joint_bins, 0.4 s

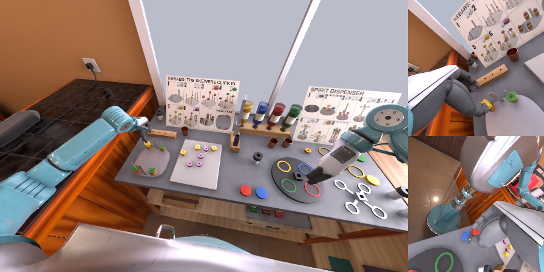R joints 42 59 -35 100 106 -105 -90, 347 -313 202, 0 0 -100, -59 81 0, 10, tips 15 29 124, 16 65 125, 6 44 74. L joints 27 49 -28 104 29 -74 45, 504 349 128, 0 0 -100, -97 -24 0, 46, tips 15 -16 125, 21 -77 126, 4 -77 126. Torso joints 427. Base. Head 9 49. Camera 111 12 622, 65 10 -75, 15 -99 0

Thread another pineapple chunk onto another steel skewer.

128 128 128 129 128 128 129 28 128 128 128 128 128 128 128 128 128 139 109 105 139 122 124 119 120 128 128 128 128 128 128 129 129 128 127 128 128 128 128 128
